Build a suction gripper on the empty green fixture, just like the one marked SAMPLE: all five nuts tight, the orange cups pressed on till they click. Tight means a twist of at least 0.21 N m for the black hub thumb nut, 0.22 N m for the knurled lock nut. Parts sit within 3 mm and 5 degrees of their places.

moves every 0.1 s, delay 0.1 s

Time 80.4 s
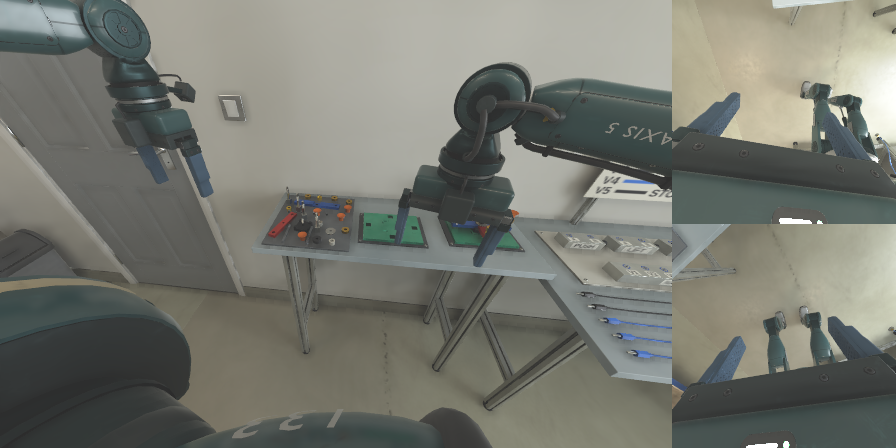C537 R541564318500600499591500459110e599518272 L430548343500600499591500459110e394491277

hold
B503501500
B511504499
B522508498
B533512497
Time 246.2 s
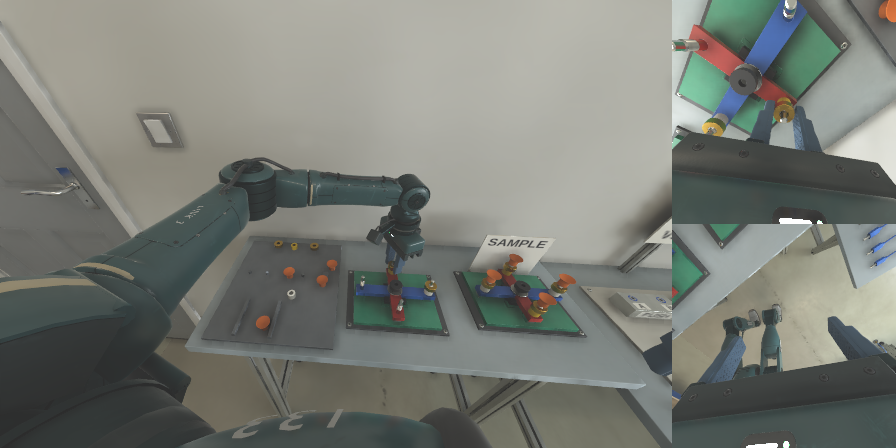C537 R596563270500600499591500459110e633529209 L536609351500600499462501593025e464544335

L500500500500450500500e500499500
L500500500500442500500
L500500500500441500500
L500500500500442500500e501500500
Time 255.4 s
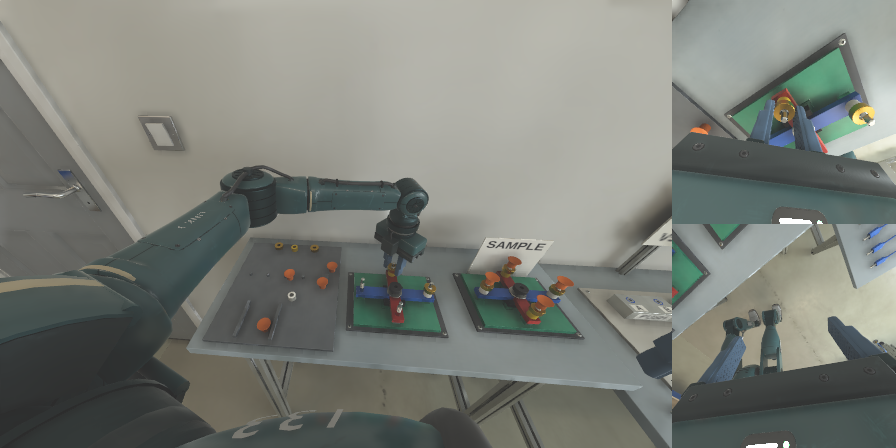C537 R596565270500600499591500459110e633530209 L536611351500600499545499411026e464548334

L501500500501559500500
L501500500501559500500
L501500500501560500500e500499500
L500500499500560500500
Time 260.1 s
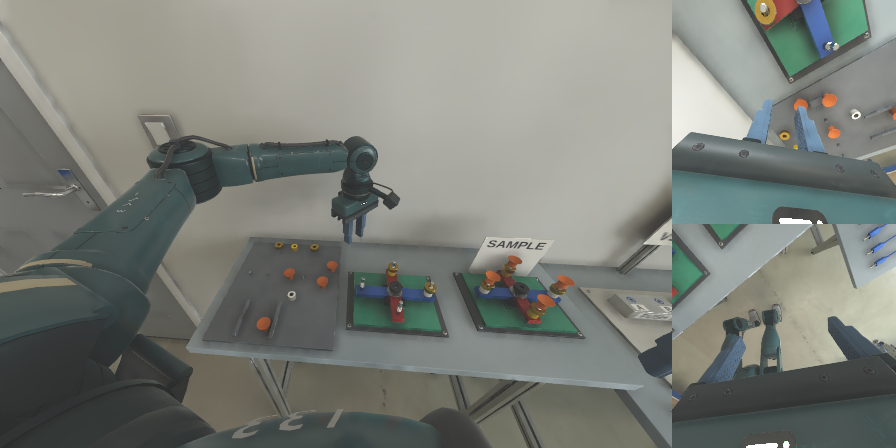C537 R596564270500600499591500459110e633530209 L508594363500600499440499420030e437537335

L475500511500449501500e482497496
L474500511500449500500
L473501511500450500500
L472500512500450500500
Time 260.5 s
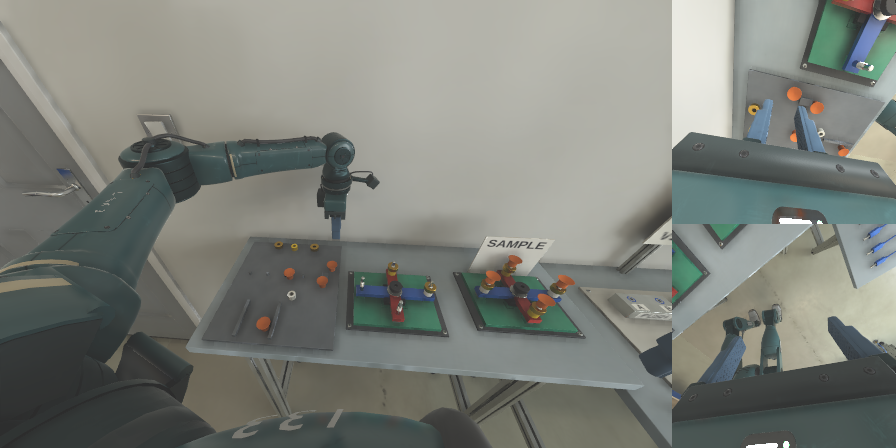C537 R596564270499600499591500459110e633530209 L498593367500600499504499400030e431536333

L471501513500449500500
L469503514500450500500e481499493
L465508515499450500500e483500494
L462515517499452500500e481503492
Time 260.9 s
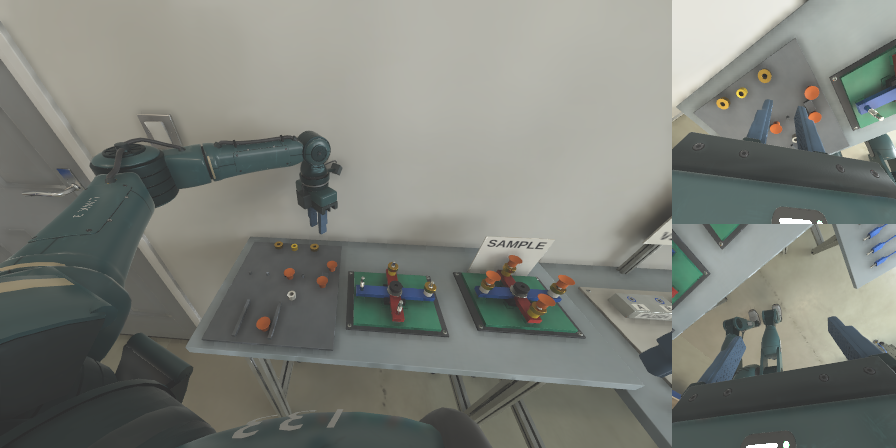C537 R596563270499600499591500459110e633530209 L483594373501600500578499438030e421536330

L463527516500470500500
L466536514500488500500
L478536510501497500500
L489531505
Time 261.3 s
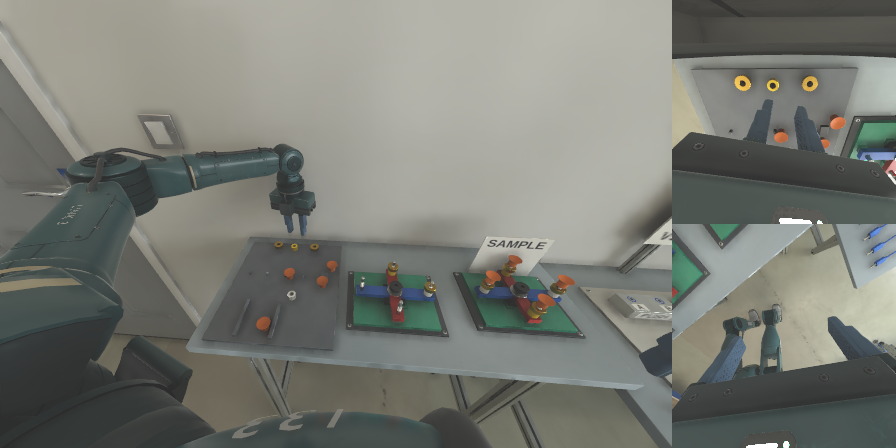C537 R596564270500600499591500459110e633530209 L468607379501600499596499472030e415542327

L495523502
L498515501
L500507500
hold
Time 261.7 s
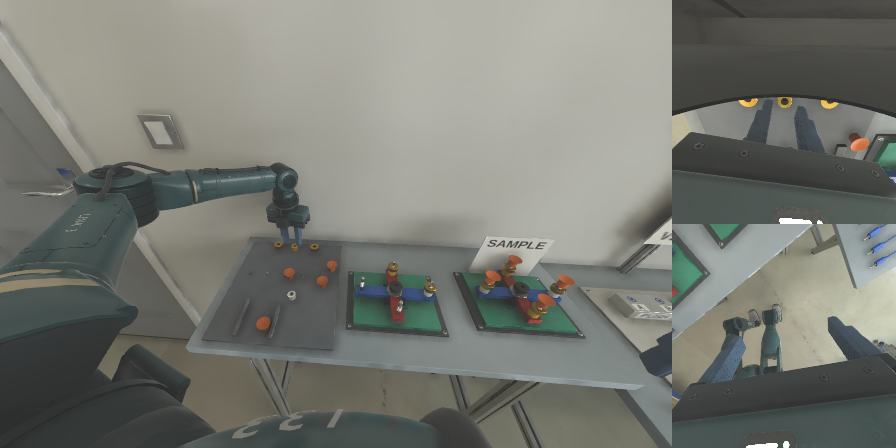C537 R596564270500600499591500459110e633530209 L466616380501600500596499472030e415545327

hold
hold
L500505500
L500510500
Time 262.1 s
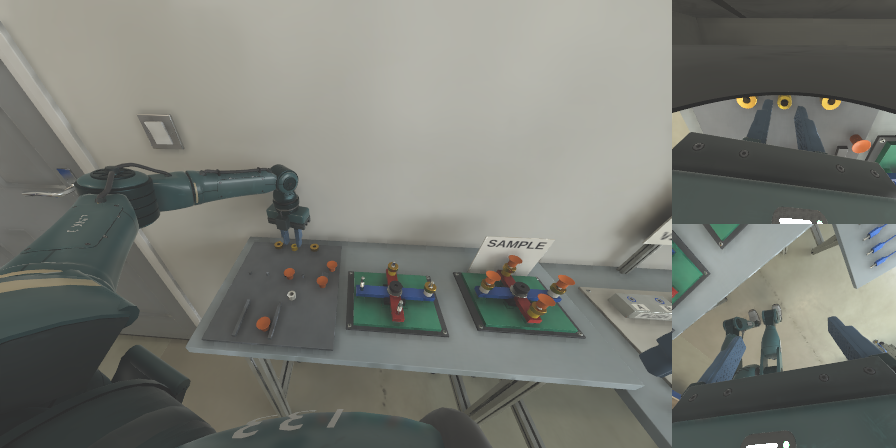C537 R596564270500600499591500459110e633530209 L466616380501600500596499472030e415545327

L500512500
L500511500
L501507500500500501500
L500505500
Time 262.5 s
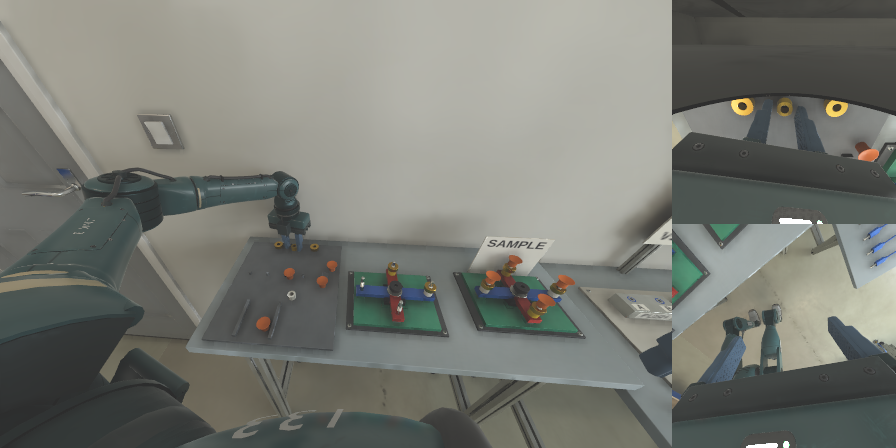C537 R596564270500600499591500459110e633530209 L466621380500600500596500472030e417547327

L500503500
hold
hold
L500500500500500500470
hold
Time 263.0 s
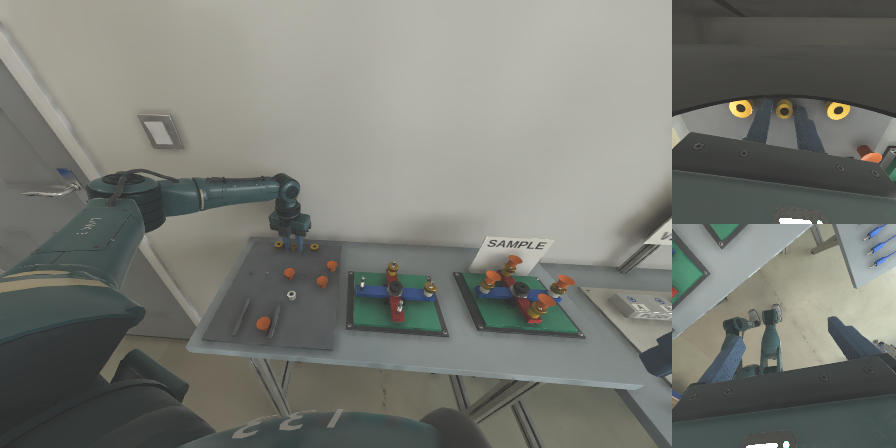C537 R596564270500600499591500459110e633530209 L466622380500600500596500472030e417547328

hold
hold
hold
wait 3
L501489499
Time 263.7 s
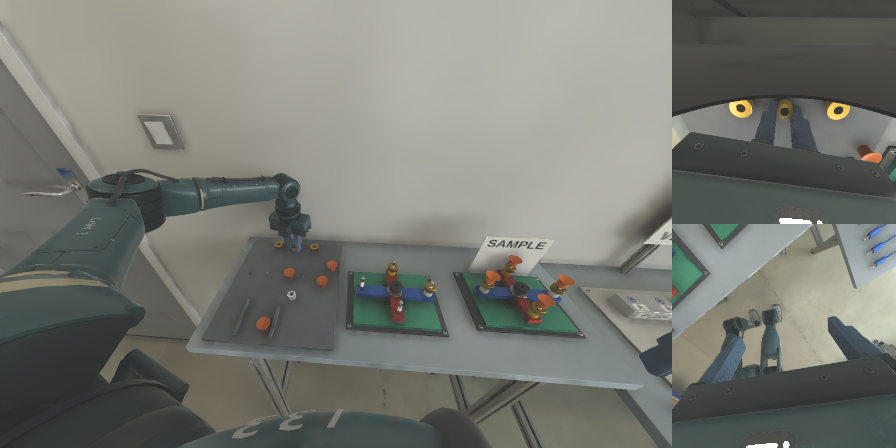C537 R596564270500600499591500459110e633530209 L466622380500600500596500472019e417547328

L503478498500499500500
L509467492500497500500e495485498
L516461485499495500500e498482500
L524462479499494500500
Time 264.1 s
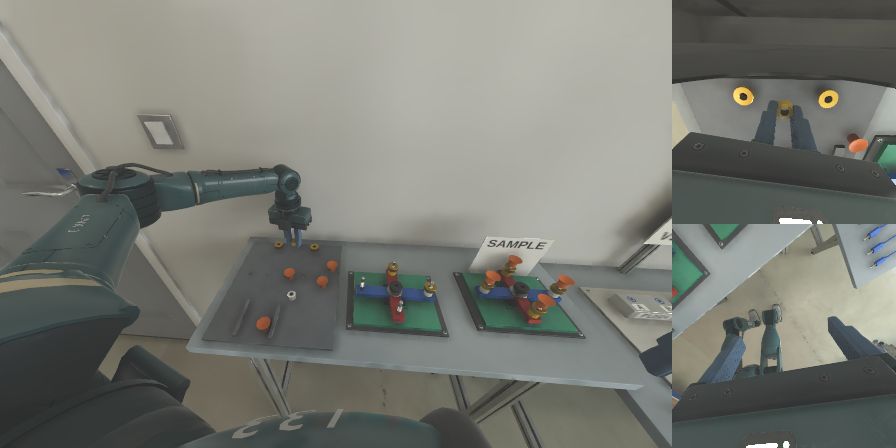C537 R596564270500600499591500459110e633530209 L468614378500600500597500474019e416544327

L530470474500494500500
L534477470500494500500
L537483468499493500500
L538490467499492500500e517493507
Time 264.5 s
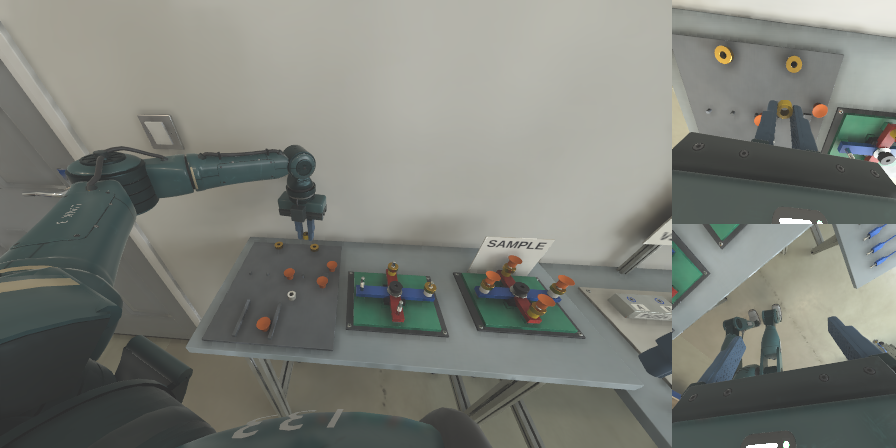C537 R596564270500600499591500459110e633530209 L481599367500600500599500483019e417538328

L538495467500492499500e521493508
L539498465500492499500
L539500465499492500500
L539500466499492500500
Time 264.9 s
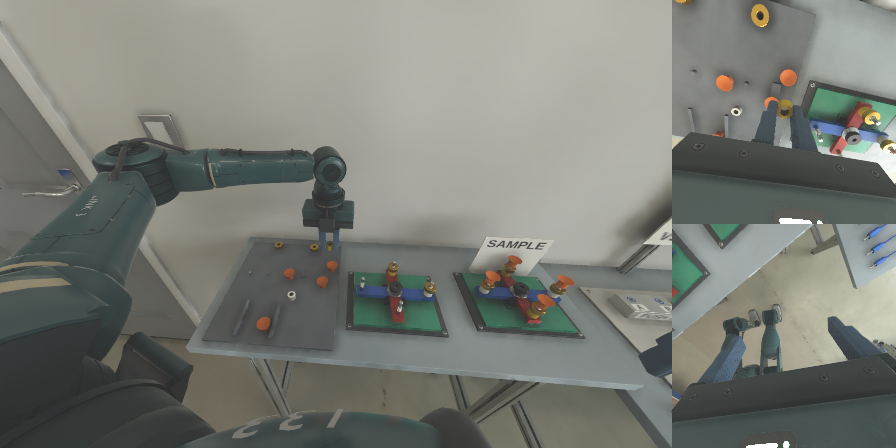C537 R596564270500600499591500459110e633530209 L500597351500600500600500496019e429536333

L540500465500492499500
L539500466500493499500e535499506
Re500500500 L539501466500493500500e537497504
L538502466500494500500e540497502
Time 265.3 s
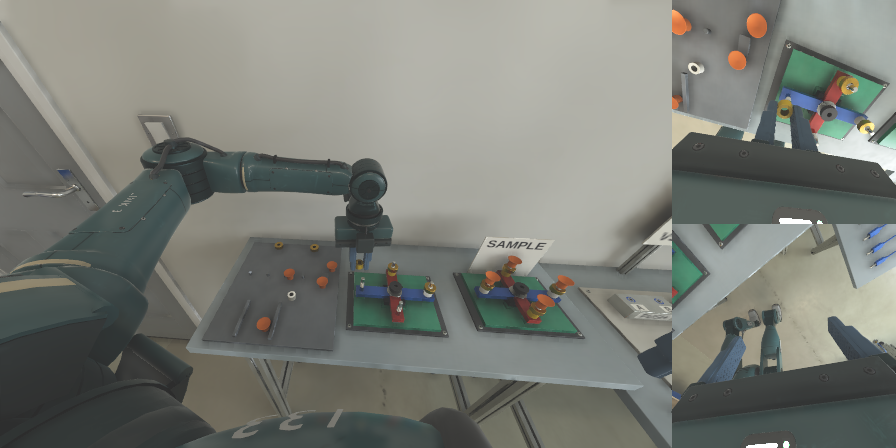C537 R596565270500600499591500459110e633530209 L515597338500600499600500507019e441537335

L536503467499495500500
L532503473499496499500
L525507479500497499500
L515509487
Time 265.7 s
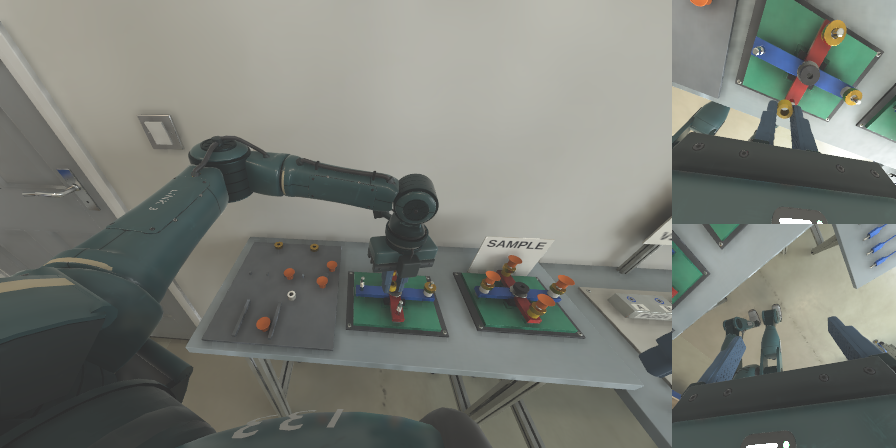C537 R596564270500600499591500459110e633530209 L532598323499600499599501515019e460537335

L505509495
L501505499
L500502500
hold
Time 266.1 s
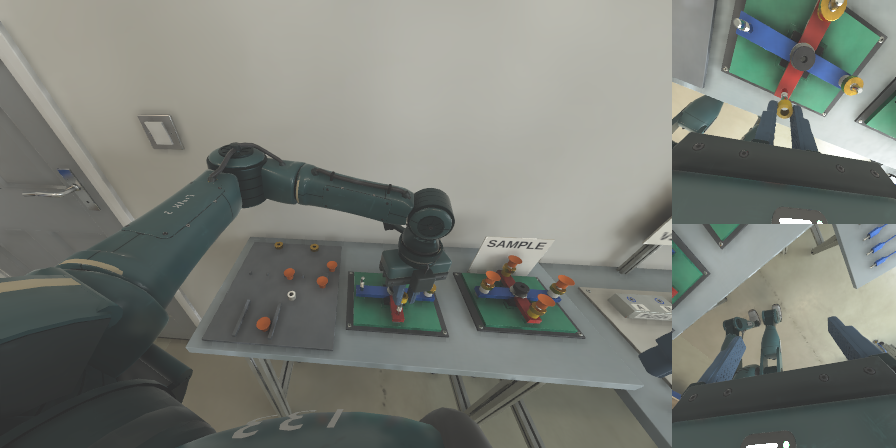C537 R596564270500600499591500459110e633530209 L535601321500600499599500516019e462538335

hold
L499510501
L499521500
L500526500
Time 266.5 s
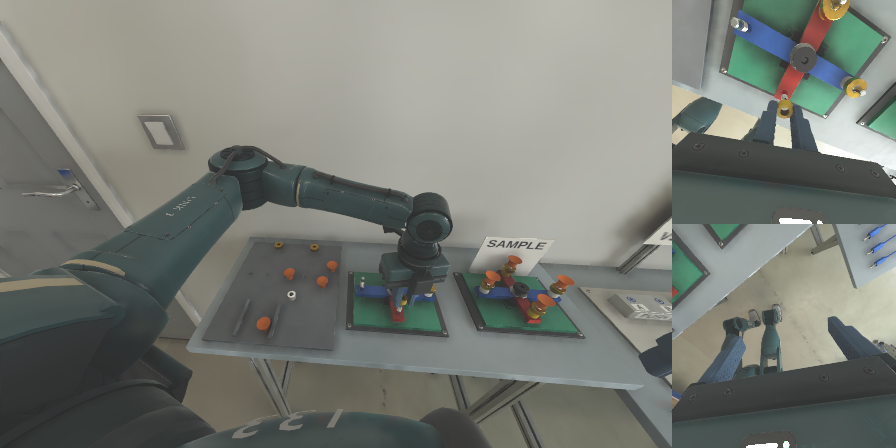C537 R596564270500600499591500459110e633530209 L535606321500600499599500516019e462541335

L500525500
L500518500
L500511500e501501500
Le501498500
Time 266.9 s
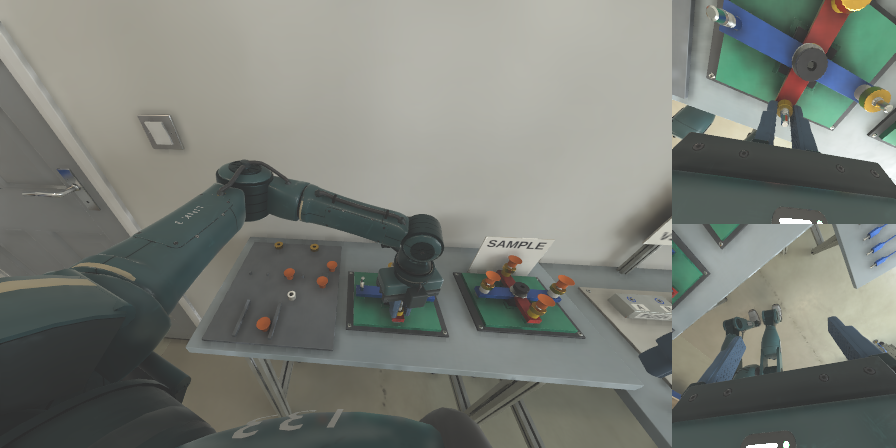C537 R596563270500600499591500459110e633530209 L535614321500600499599500516019e463544335

hold
hold
hold
L500500500500500500511
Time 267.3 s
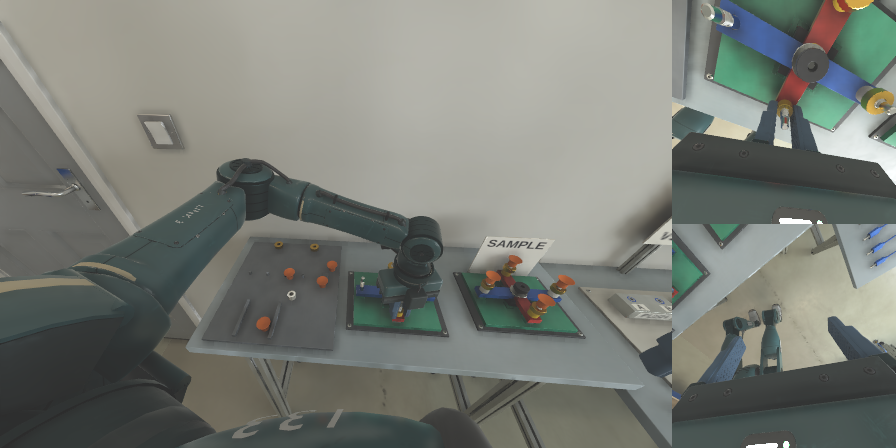C537 R596564270500600499591500459110e633530209 L535614321500600499599500516019e463544335

hold
hold
hold
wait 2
L500490500
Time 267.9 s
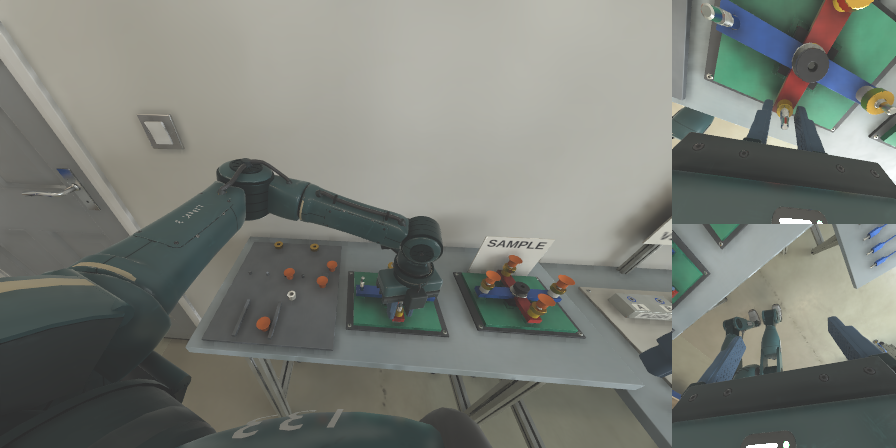C537 R596564270500600499591500459110e633530209 L535614321500600499599500516030e463544335

L499479502
L493469508
L486464515
L478470525500501500500
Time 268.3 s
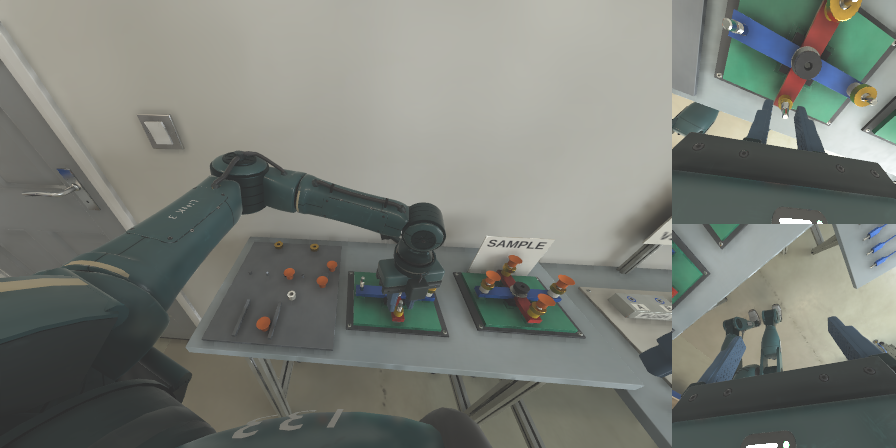C537 R596564270499600499591500459110e633530209 L534606323500600499599500516030e460540335

L471481533500502501500
L467491537500502501500e466495500
L467497538500502500506e467496498
L466500539
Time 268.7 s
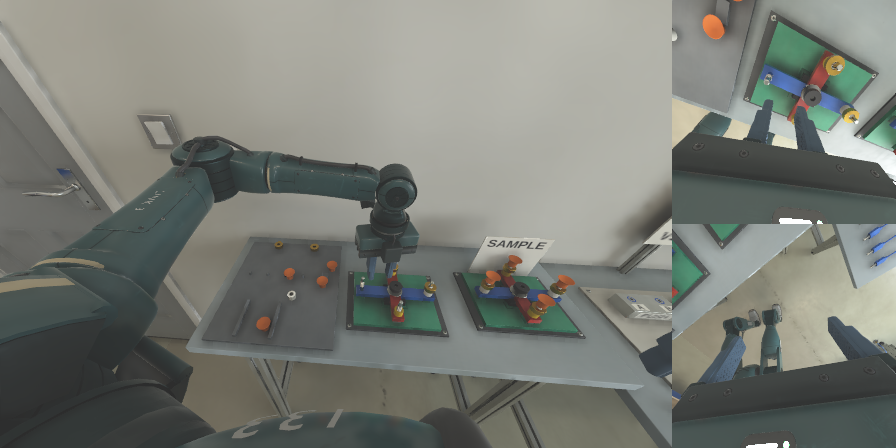C537 R596564270499600499591500459110e633530209 L522597335500600499599500514030e447536336

L467500539500502500500
L467499539
L466501539500502501500
L466500538500502501500e482500496
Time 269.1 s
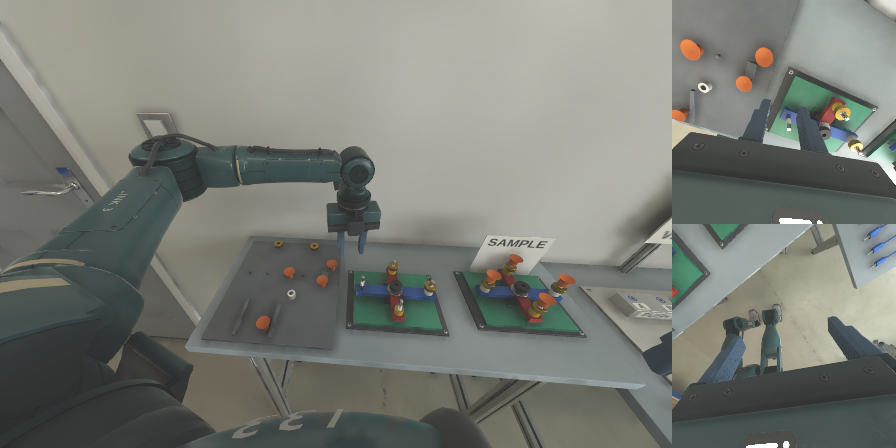C537 R596563270499600499591500459110e633529209 L507595352500600499599500511036e434536334

L467501538500502500500e484499496
L467504538501502500500e486502496
L468510536e492505498
L474521531500501500500e496508499
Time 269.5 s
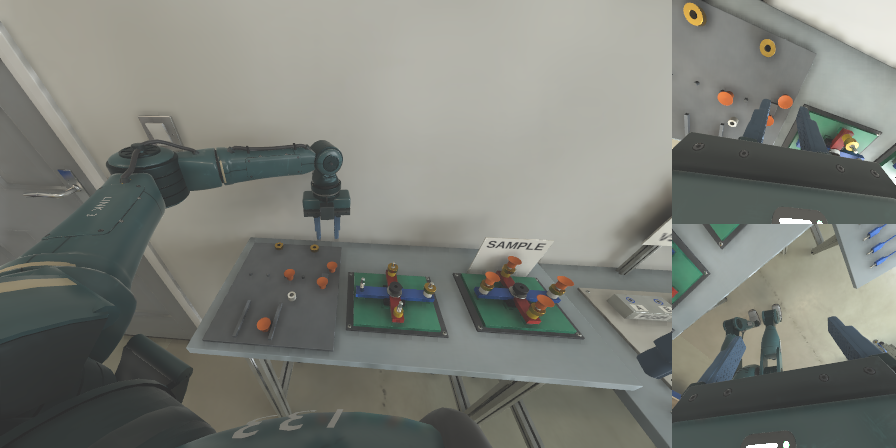C537 R596564270500600499591500459110e633530209 L490598371500600499600500507036e426538332

L481532522500501500500
L488536513
L495532506501501500500
L499523502
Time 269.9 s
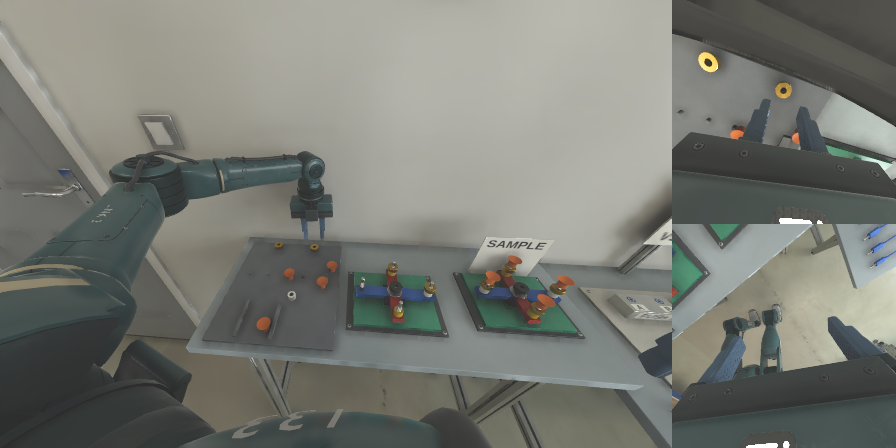C537 R596564270500600499591500459110e633530209 L483609379500600498600500507036e426542332

L500513501
L500506500
hold
hold
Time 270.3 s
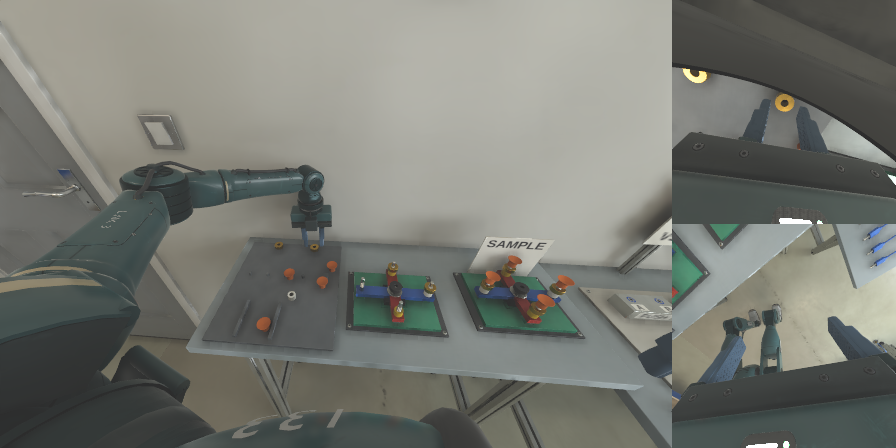C537 R596564270500600499591500459110e633530209 L482617380500600499600500506036e427546332

L500505500
L500510500
L501512499
L501510500
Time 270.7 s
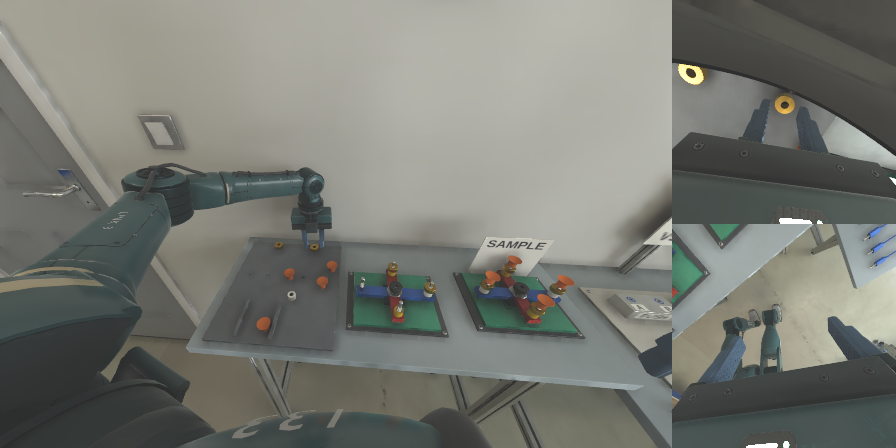C537 R596564270500600499591500459110e633530209 L482619380500600499600500506036e427547332

L500508500
L500505500
L500502500
hold
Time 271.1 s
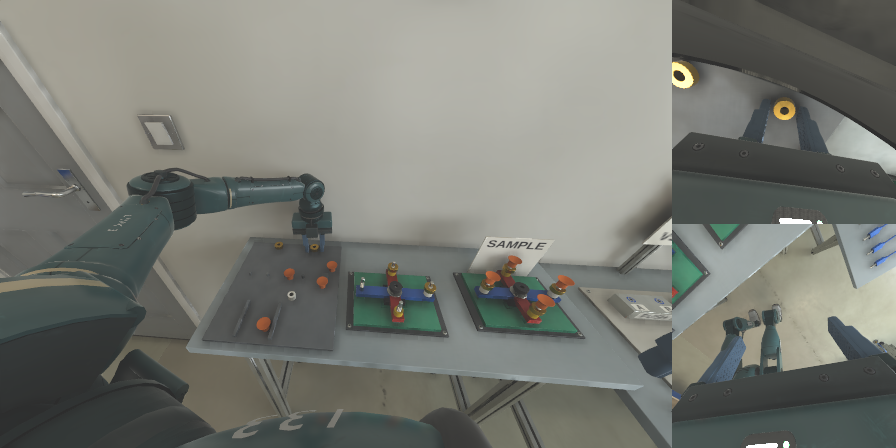C537 R596564270500600499591500459110e633530209 L483622380500600499600500506036e428548332

L500500500500500501464
hold
hold
hold
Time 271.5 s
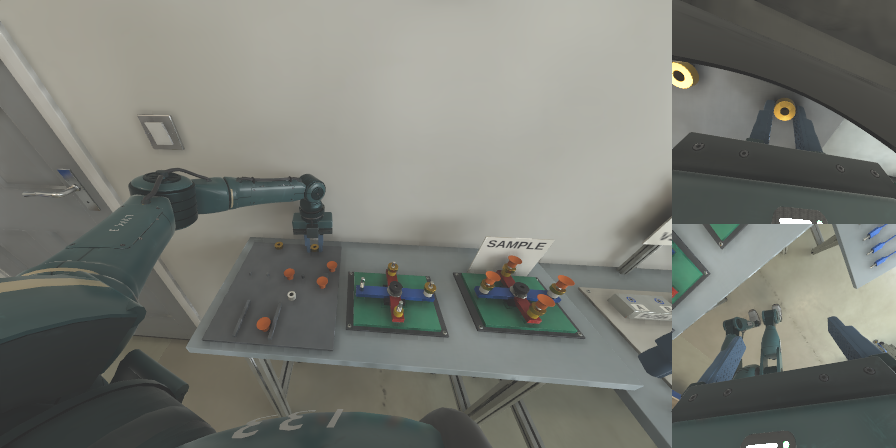C537 R596564270500600499591500459110e633530209 L483622380499600499600501506026e428548332

hold
hold
L500489500
L501476498500499500500
L508462491500494499500e495481500
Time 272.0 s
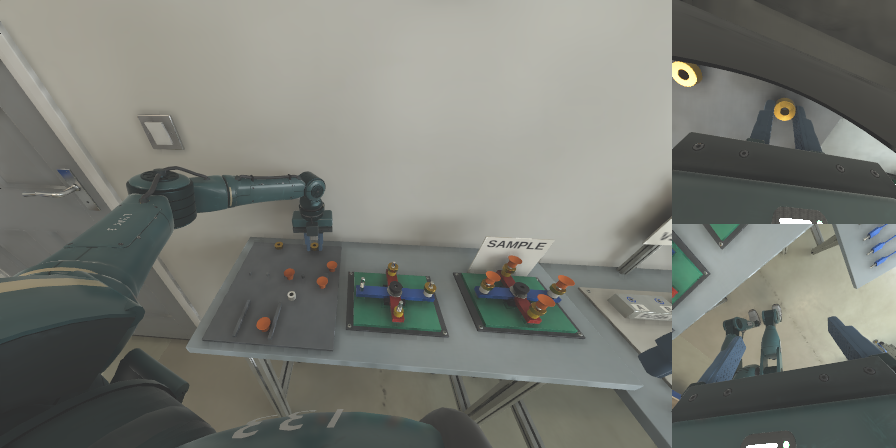C537 R596564270500600499591500459110e633530209 L483619379500600499600501506025e428548332

L516456482500488500500
L525460472500483500500
L533470464500480500500
L537479458499477500500e512489503
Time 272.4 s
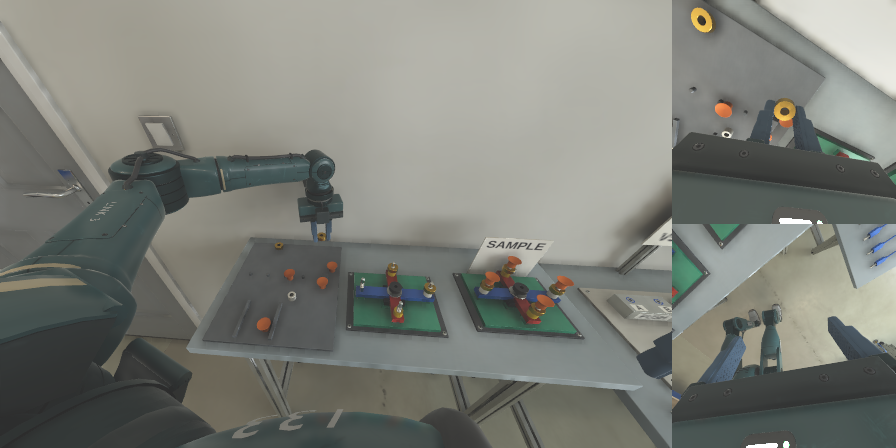C537 R596564270500600499591500459110e633530209 L491603370500600500597500526025e427540332

L539486456499476500500e519491505
L540493455500475500500e522495505
L541498455500474499500e527496505
L541500454499474499500
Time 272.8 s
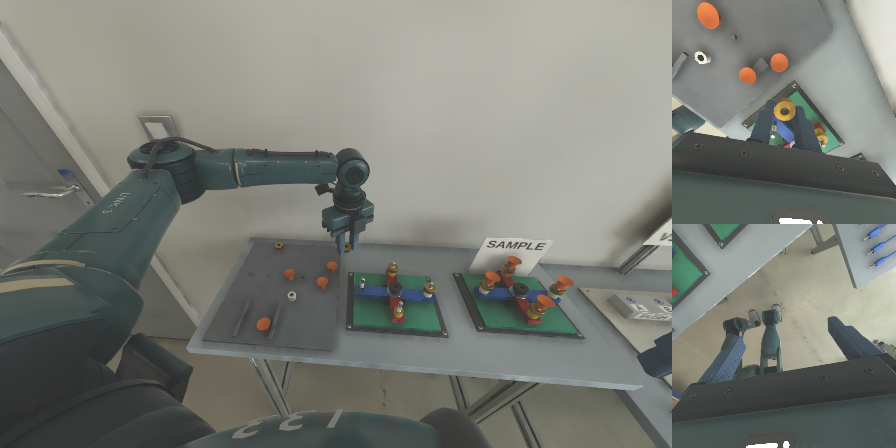C537 R596564270500600499591500459110e633530209 L511597349500600500578500563025e438536335

L540500455499476500500
L540502455500478500500
L538503458500481499500e538499500
L531504465500486499500e535500498
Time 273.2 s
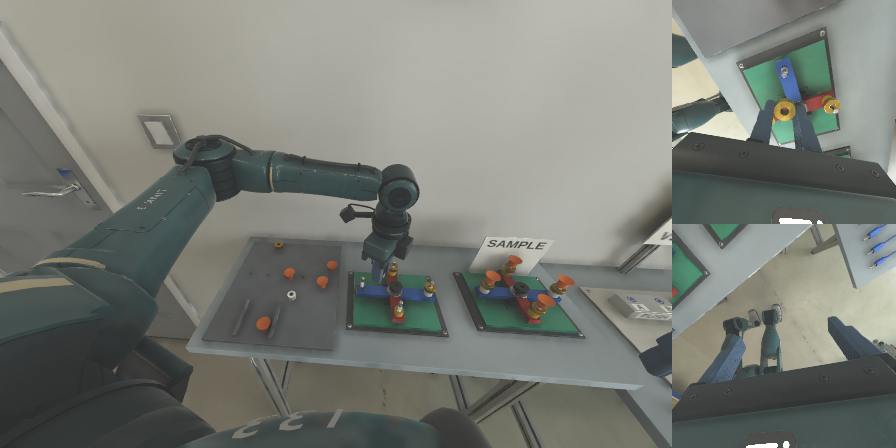C537 R596564270500600499591500459110e633530209 L526597332499600500556501583025e450536336

L525506472500490500500e529501497
L515508484499494500500
L506509493
hold
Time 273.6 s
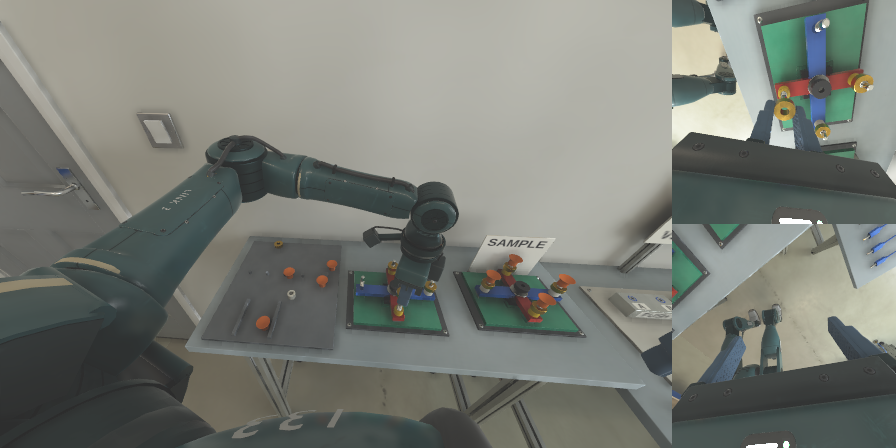C537 R596563270499600499591500459110e633529209 L536600321499600499545501590025e462536335

hold
L500500500
hold
L500501500
L500507500
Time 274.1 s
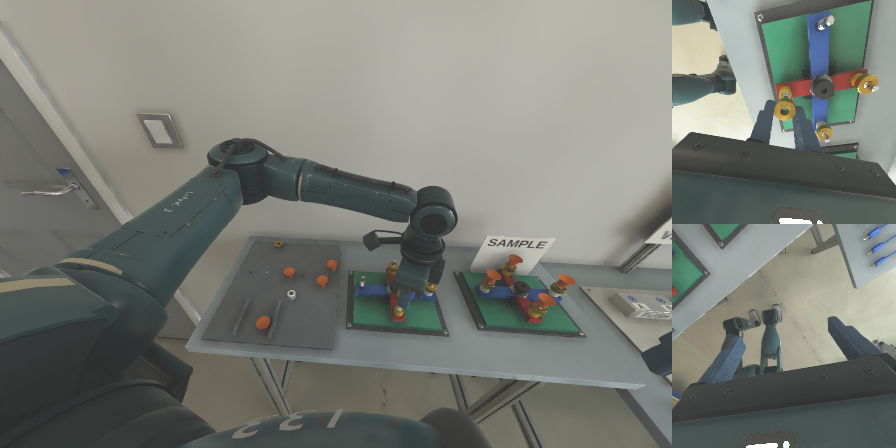C537 R596563270500600499591500459110e633529209 L536600321499600499545501589025e463536335

L500514500
L500516500
L500516501
L500512500
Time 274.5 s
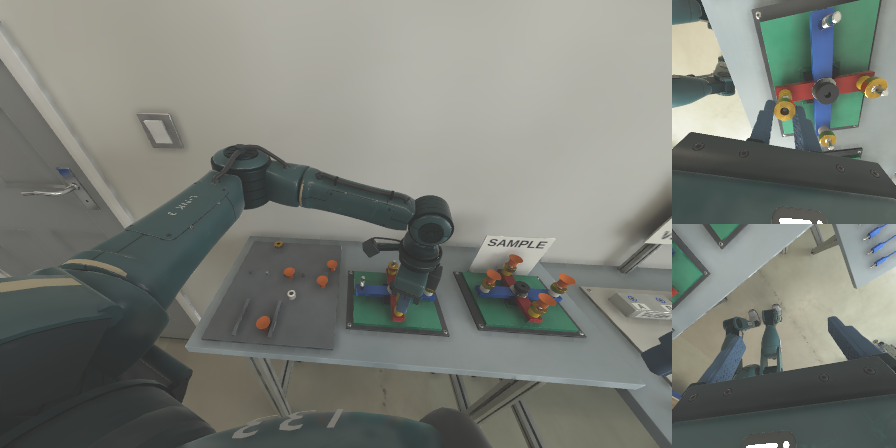C537 R596563270500600499591500459110e633529209 L536606321499600499545501589025e463540335

L500507500
L500503500
hold
hold
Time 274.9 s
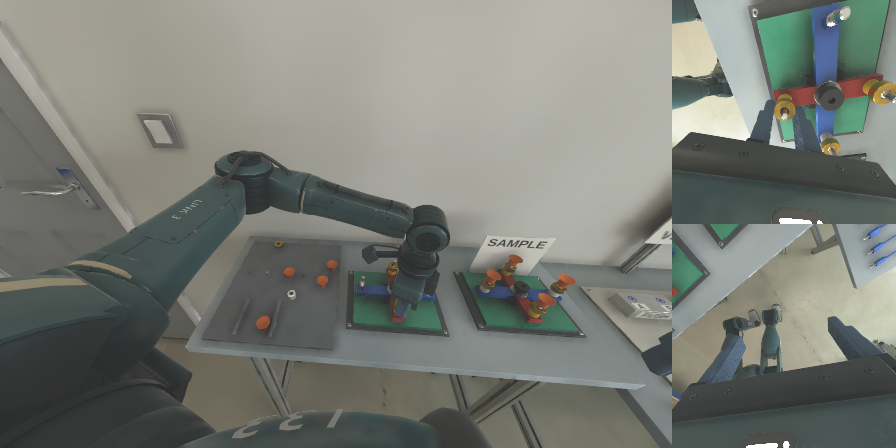C537 R596563270500600499591500459110e633529209 L536609321499600499545501589025e463541335

L500501499500525499500
L499501499500550499500e499499500
L499501499500558499500
L499501499500560499500
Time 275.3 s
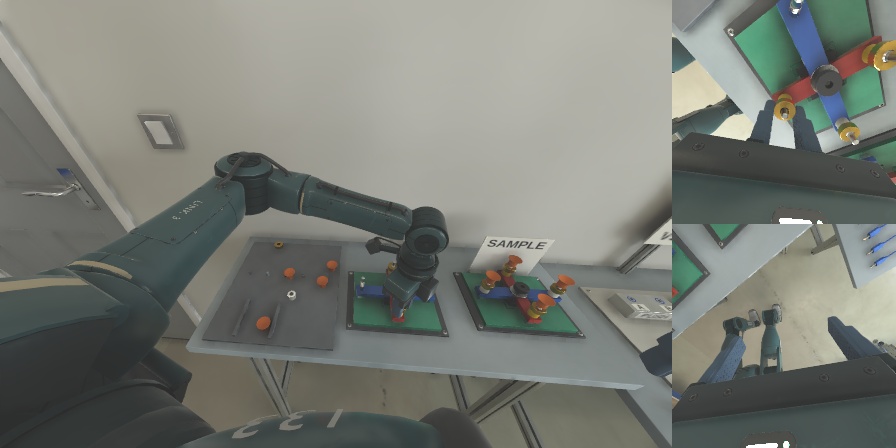C537 R596564270500600499591500459110e633530209 L535610321500600499587501550025e463542335

L498501500500560499500e498497501
L498501500500559499500
L499501500500560500500
L499501501500559500500
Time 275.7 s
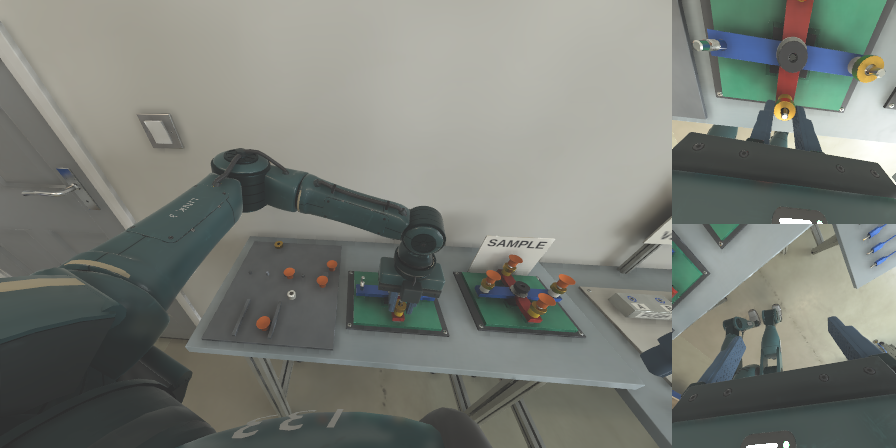C537 R596563270500600499591500459110e633530209 L534609321500600499593500463025e462540335

L499501501500560499500e499499500
L499501501500560499500
L500501501500559500500
L500500502500559500500
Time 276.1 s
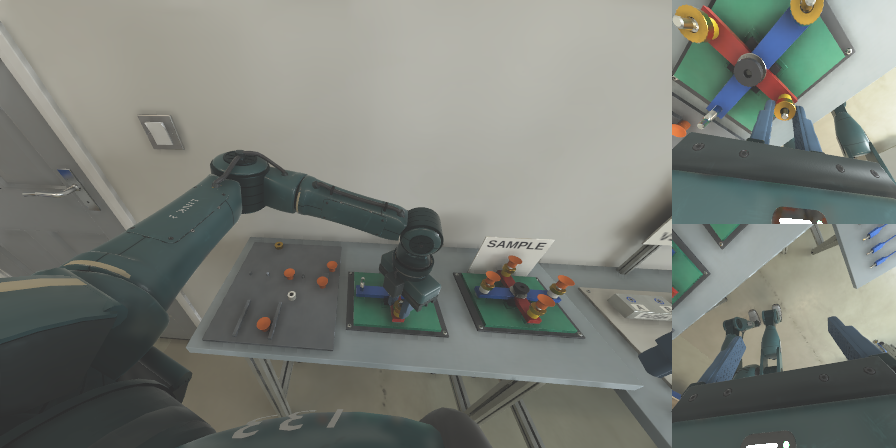C537 R596564270500600499591500459110e633530209 L534610322500600499529500404025e462541335

L500500502499559500500e501498500
L501500501499559500500
L501500501500560499500
L501500501500559499500e501499500
